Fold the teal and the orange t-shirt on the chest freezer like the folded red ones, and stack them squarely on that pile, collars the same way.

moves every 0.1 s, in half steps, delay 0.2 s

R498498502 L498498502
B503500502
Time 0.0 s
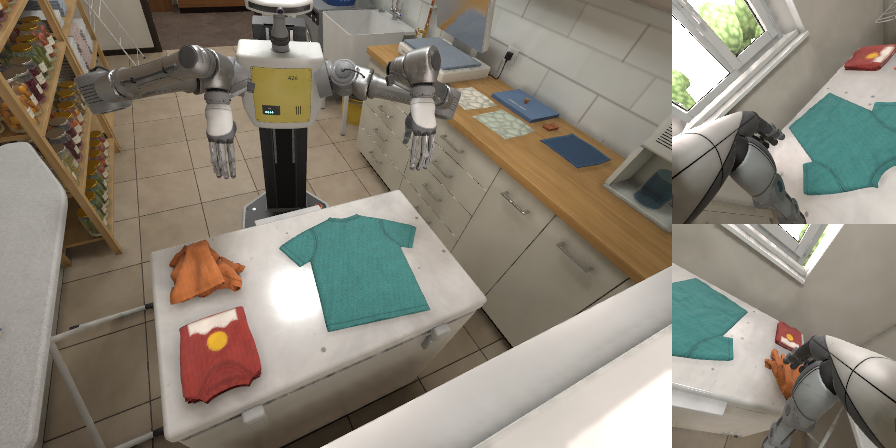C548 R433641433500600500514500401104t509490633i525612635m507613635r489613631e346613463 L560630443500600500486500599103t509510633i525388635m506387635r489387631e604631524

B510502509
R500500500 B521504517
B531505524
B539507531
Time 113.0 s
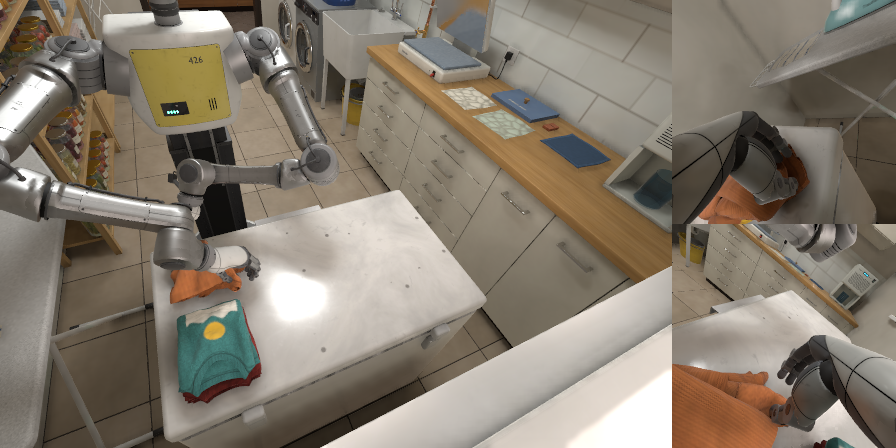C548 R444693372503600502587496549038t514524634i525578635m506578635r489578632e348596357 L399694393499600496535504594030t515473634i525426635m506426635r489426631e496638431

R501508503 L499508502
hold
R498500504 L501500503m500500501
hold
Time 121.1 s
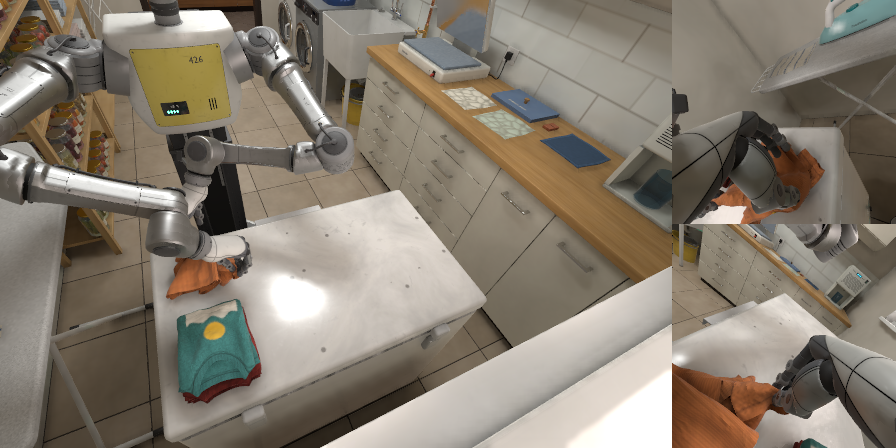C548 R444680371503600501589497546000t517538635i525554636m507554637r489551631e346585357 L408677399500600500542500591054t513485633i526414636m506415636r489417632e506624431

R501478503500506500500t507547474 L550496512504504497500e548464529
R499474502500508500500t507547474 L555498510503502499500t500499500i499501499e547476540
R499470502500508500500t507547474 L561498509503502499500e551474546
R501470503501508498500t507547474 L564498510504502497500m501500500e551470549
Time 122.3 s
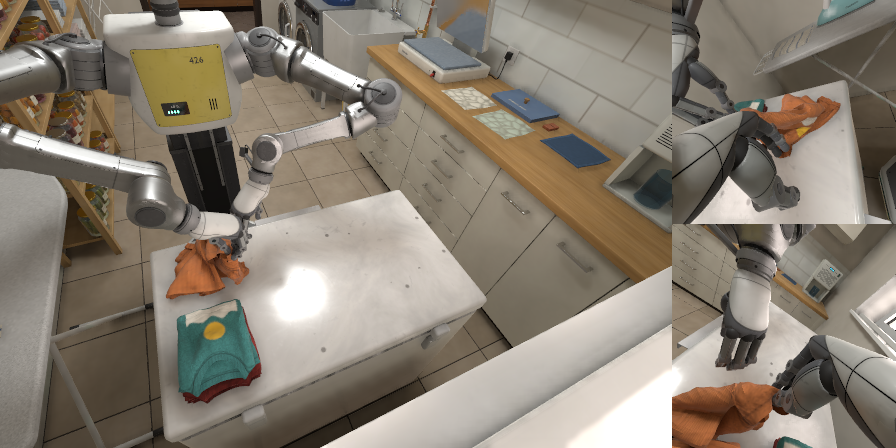C548 R445659370506600502596494529000t517539635i525554636m507554637r489551631e341568360 L449675405504600508548491587053t513484634i525415635m507415636r489415631e536604461

R499438511501516494500t507547474 L579486486500492500500
R499434511502516492500t507547474 L578484484501492498500
R499432511502516492500t507547474 L574484484501494498500
R500430509502516492500t507547474 L571484485498492499500
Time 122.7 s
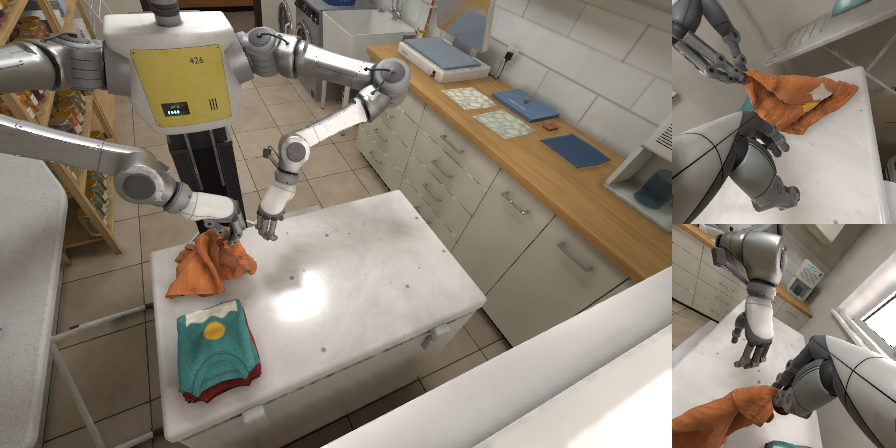C548 R445645372511599501598489517000t517539635i525554636m507554637r489551631e335564362 L467673403503600508543491590053t513484634i525415635m507415636r489415631e542595474

R500430509500516491500t507547474e476486508 L565482486498490499500
R500428509501516489500t507547474e476488508 L563480487498490499500
R501424507499516488500t507547474e476490508 L558476487497490501500
R502424510499516488500t507547474e481494506 L554474487497490501500
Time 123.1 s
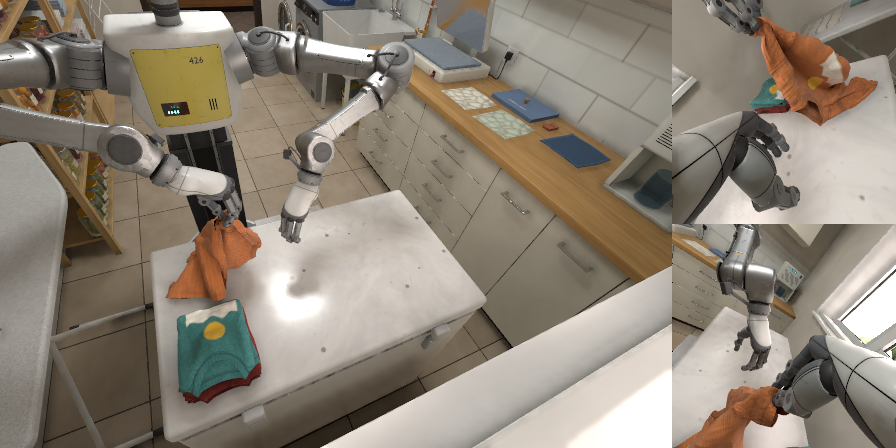C548 R446630373517598500598483505000t517539635i525554636m507554637r489551631e328562363 L483669399503600508538492592053t513484634i525415635m507415636r489415631e544588482

R502424510500516487500t507547474e483490507 L551472488496488500500
R503424508500516487500t507547474 L548470489496488500500
R504422506499516488500t507547474 L543472491497490501500
R503426508499514488500t507547474 L540474491498490499500
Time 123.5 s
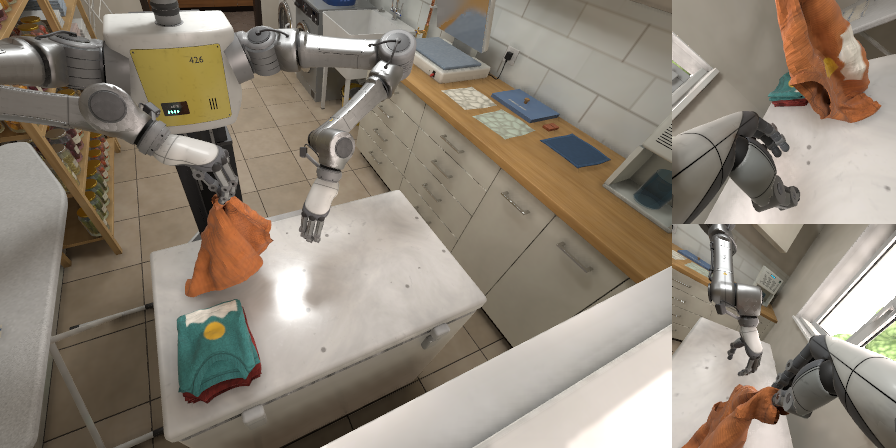C548 R447613374526596497596473493000t517539635i525554636m507554637r489551631e323559365 L495664396501600505530494595053t513484634i525415635m507415636r489415631e544582489

R502428505499514488500t507547474 L535476493496490500500
R503432504497512487500t507547474 L529476497494490499500
R504434506496510487500t507547473 L526478498494490499500
R504436506496510487500t507547473e497488505 L523480498495490502500
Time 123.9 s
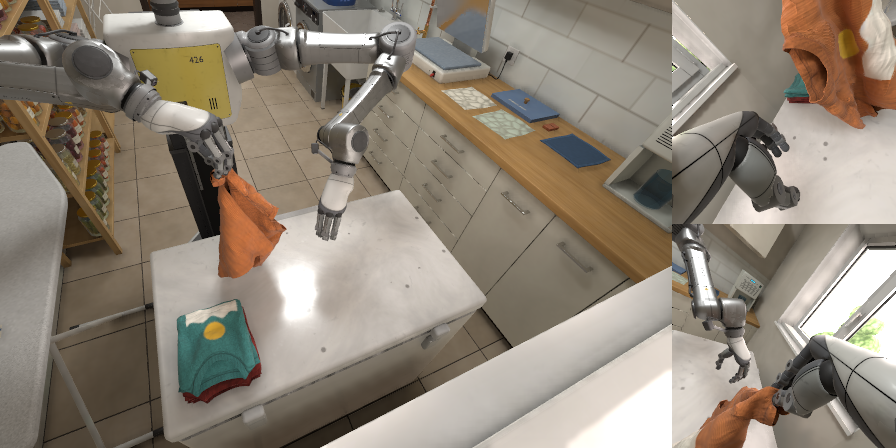C548 R449597375534594493592465483000t517539635i525554636m507554637r489551631e320556367 L504659394500600503523497597053t513484634i525415635m507415636r489415631e544579493

R502440505497510487500t507547473e499488506 L521480499495492502500
R502442505497508487500t507547474e500490504 L518482500494492499500
R502446505497508487500t507547474e501492503 L518482500494492499500
R503448504497506489500t507547474e503490504 L513484500496492500500
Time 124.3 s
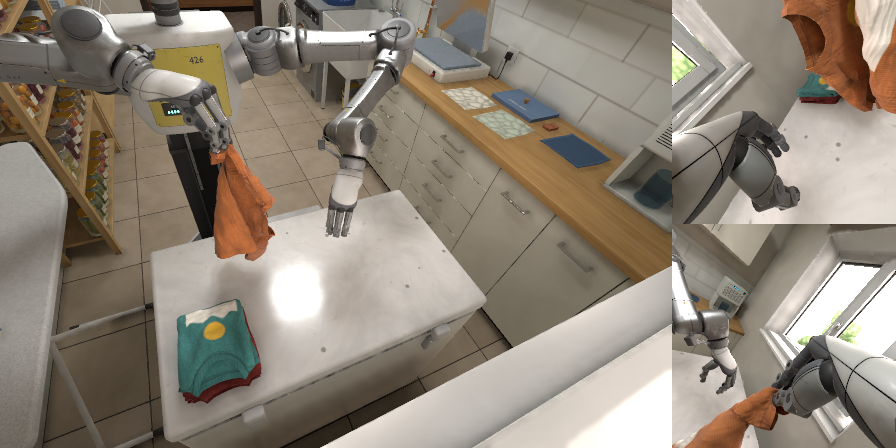C548 R450585376541590488587457478000t517539635i525554636m507554637r489551631e319553369 L509655393500600499517501599053t513484634i525415635m507415636r489415631e544577497

R503452504497506489500t507547473e504494502 L512486499496494500500
R503454504497506489500t507547473e504496500 L511486501496494500500
R503460504497506492500t507547473e506494501 L508488502496494500500
R501464503497506492500t507547473e506494501 L505488503496494500500
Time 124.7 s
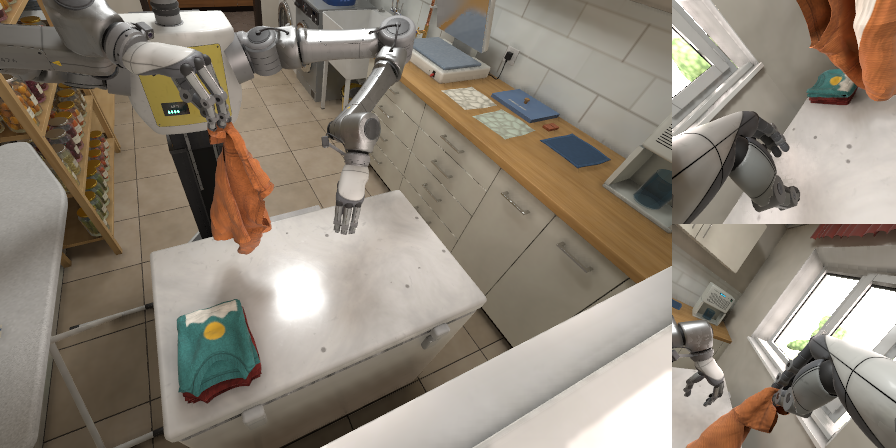C548 R452572376549586484582448474000t517539635i525554636m507554637r489551631e319550370 L513651392500600495511505599053t513484634i525415635m507415636r489415631e544577500

R500466504497506492500t507547473 L504490502496496500500
R498474504498504495500t507547473 L502492501497498501500
R497488501t507547473
R497496501t507547473
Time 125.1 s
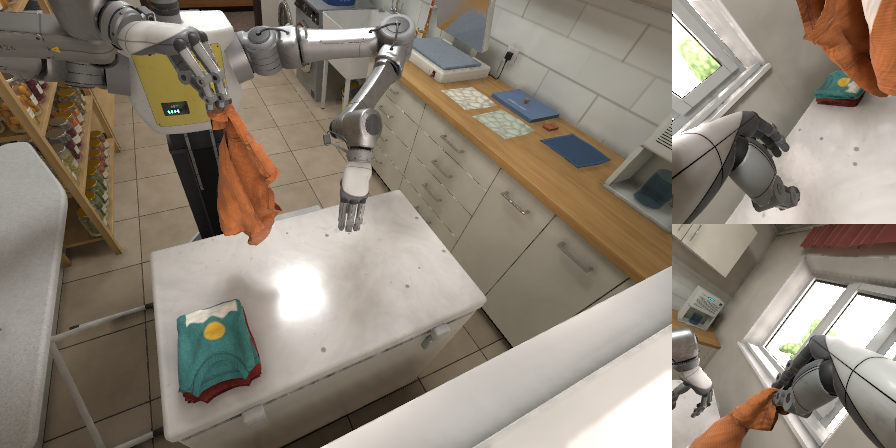C548 R453565377553583480577444471000t517539635i525554636m507554637r489551631e320548370 L515649392500600492507508599053t513484634i525415635m507415636r489415631e545577503

Rt507547473
Rt507547473
Rt507547473
Rt507547473
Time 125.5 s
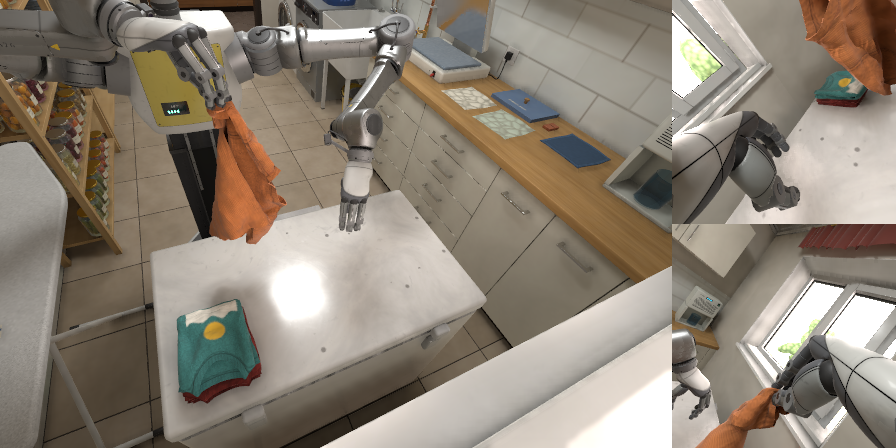C548 R453564377553582480577443471000t517539635i525554636m507554637r489551631e320548370 L515649392499600492507508599053t513484634i525415635m507415636r489415631e544577503

R495498502t507547473 L495496502
R493498501t507547473 L493496501
Rt507547473
Rt507547473
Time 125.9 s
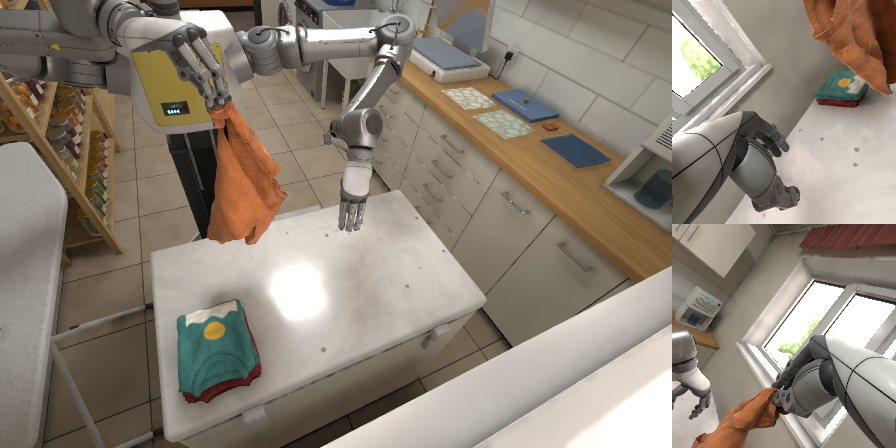C548 R453564377553582480577443471000t517539635i525554636m507554637r489551631e320548370 L515649392499600492507508599053t513484634i525415635m507415636r489415631e544577503

Rt507547473
Rt507547473
Rt507547473
Rt507547473
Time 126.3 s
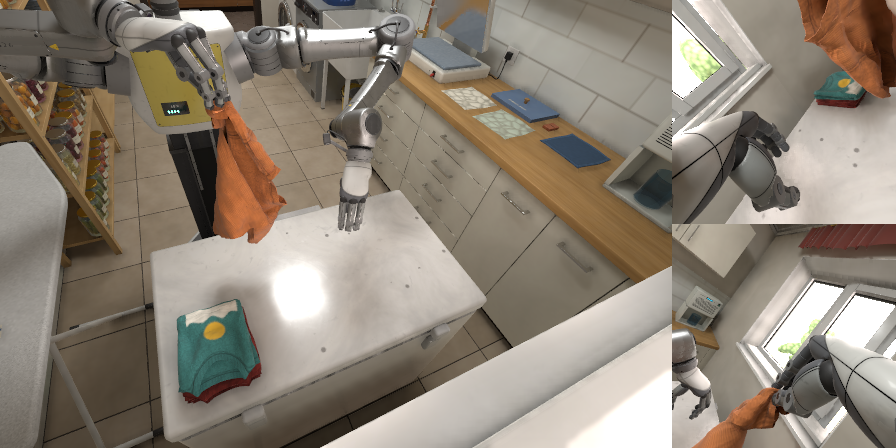C548 R452564377553582480577443471000t517539635i525554636m507554637r489551631e320548371 L514649392499600492507508599053t513484634i525415635m507415636r489415631e544577503

Rt507547473
Rt507547473 B500501500
Rt507547473 B499507500
Rt507547473 B498517500
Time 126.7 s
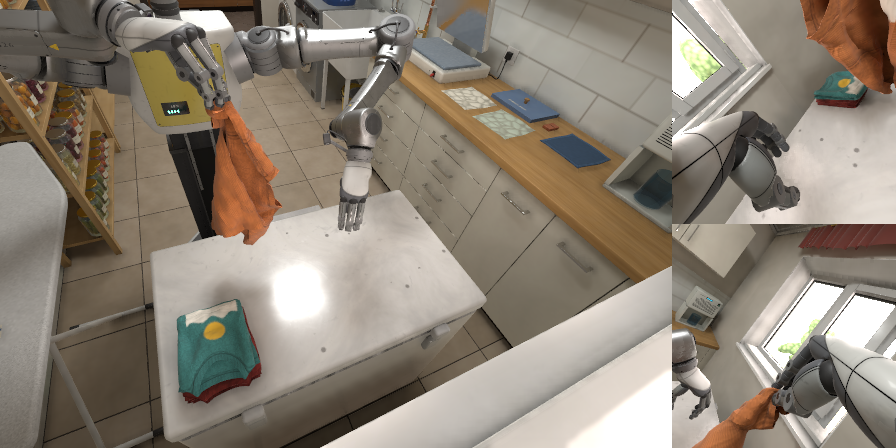C548 R452564377553582480577443471000t517539635i525554636m507554637r489551631e320548371 L514649392499600492507508599053t513484634i525415635m507415636r489415631e544577503

Rt507547473 B496528500
Rt507547473 B495537500
Rt507547473 B494546500
Rt507547473 B493552500
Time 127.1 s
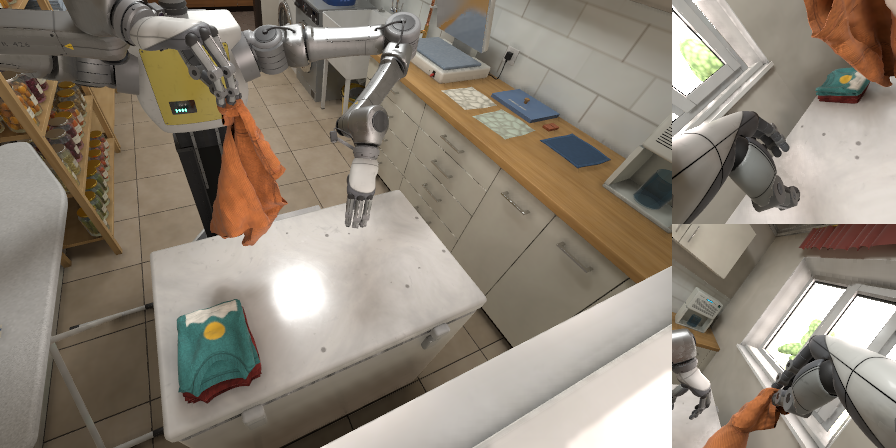C548 R458564381553582480577443471000t517539635i525554636m507554637r489551631e326548374 L521649396500600492507508599052t513484634i525415635m507415636r489415631e550577506

Rt507547473 B492557500
Rt507547473 B492560500
Rt507547473 B492562500
Rt507547473 B492561500
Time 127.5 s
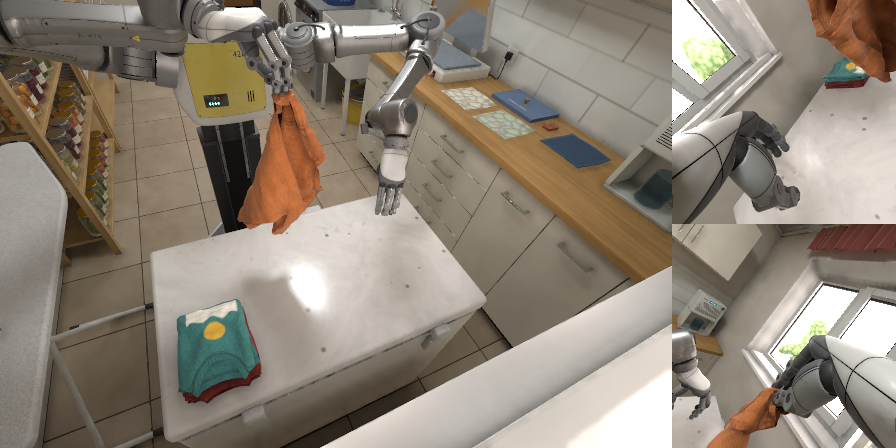C548 R477564392553582480577443471000t517539635i525554636m507554637r489551631e345548386 L539649408499600492507508599052t513484634i525415635m507415636r489415631e569577519

Rt507547473 B493559501
Rt507547473 B493554501
Rt507547473 L496498500 B494548500
Rt507547473 B494540500
